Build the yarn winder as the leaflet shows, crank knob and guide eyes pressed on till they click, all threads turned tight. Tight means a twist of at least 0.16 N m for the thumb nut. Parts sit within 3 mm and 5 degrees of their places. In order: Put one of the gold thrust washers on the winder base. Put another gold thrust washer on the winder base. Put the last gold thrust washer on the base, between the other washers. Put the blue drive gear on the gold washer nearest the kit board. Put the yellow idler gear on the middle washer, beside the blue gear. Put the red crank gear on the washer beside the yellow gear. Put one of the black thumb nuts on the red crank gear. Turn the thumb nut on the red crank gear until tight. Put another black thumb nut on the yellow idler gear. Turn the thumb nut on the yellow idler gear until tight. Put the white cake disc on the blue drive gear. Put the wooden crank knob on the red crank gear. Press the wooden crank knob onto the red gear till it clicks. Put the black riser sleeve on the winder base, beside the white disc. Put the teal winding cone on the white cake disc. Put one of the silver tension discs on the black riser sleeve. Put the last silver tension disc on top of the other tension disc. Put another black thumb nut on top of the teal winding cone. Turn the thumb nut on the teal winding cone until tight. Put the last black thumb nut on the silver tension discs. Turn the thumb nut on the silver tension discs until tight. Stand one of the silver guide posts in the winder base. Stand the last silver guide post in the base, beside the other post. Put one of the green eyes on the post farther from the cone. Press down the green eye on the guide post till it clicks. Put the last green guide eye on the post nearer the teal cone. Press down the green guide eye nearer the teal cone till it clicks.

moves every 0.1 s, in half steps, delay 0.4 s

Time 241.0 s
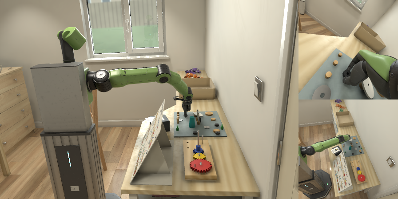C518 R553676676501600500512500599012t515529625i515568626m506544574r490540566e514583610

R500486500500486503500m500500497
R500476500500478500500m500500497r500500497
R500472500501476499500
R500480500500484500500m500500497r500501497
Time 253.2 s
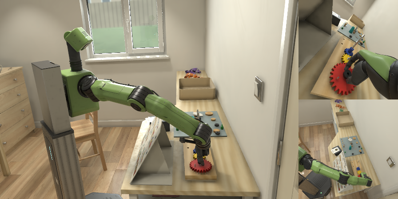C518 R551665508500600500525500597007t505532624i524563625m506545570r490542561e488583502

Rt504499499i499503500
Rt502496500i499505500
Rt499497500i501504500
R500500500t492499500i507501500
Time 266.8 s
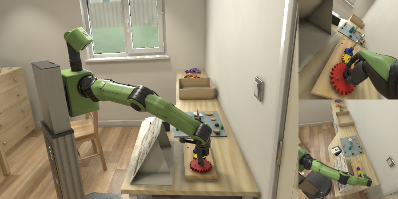C518 R551665508501600500525500597008t507531625i523564625m506545570r490542561e488583502

Rt501498499i499504500
Rt501496500i499505500
Rt498497500i502503500
Rt491500500i509500500
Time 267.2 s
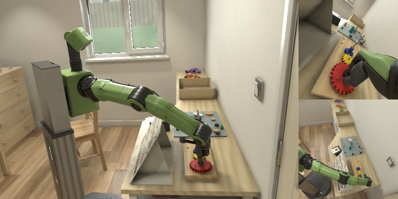C518 R551665508501600500525500597011t515529624i515566625m506545570r490542561e488583502

Rt485505500i514496500
Rt484508500i514493500
Rt491509500i507492500
Rt502511499i500489498
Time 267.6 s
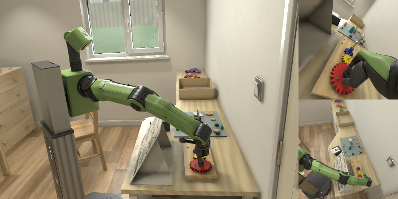C518 R551665508501600500526500597017t514526624i516571625m506545570r490542561e488583502

Rt510514498i494486496
Rt512514498i493486496
Rt513509499i494490497
Ri494490496
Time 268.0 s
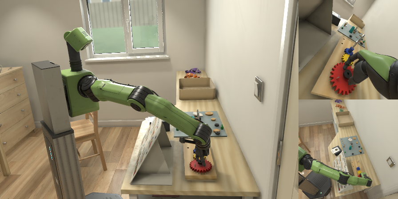C518 R551665508501600500526500597005t498534624i531563625m506545570r490542561e488583502

Rt514510498i494490496
Rt514511497i493490495
Rt515512496i493489495
Rt514513495i493488495
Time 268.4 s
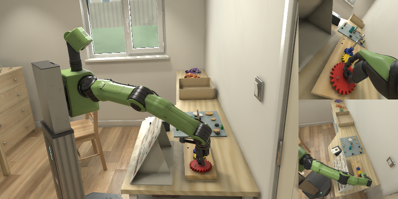C518 R551665508501600500526500597002t501535624i528560625m506545570r490542561e488583502

Rt514515494i495487495
Ri497486495
R498500500
Rt503499500i498502500
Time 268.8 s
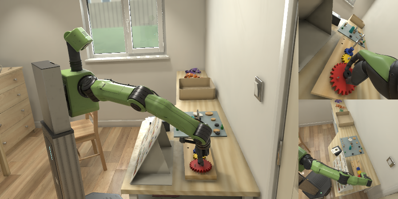C518 R551665508501600500525500597009t508530625i520565625m506545570r490542561e488583502

Rt503497500i499505500
Rt501497500
R500500500t494499500i505502500
Rt487502500i512498500
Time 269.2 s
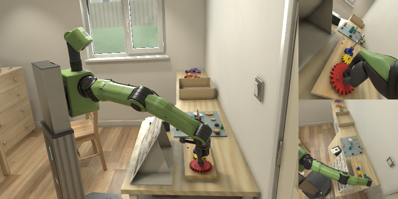C518 R551665508501600500525500597012t514528624i515567625m506545570r490542561e488583502

Rt483507500i515493500
Rt488509500i511492500
Rt498510499i503491499
Rt508513499i496488497
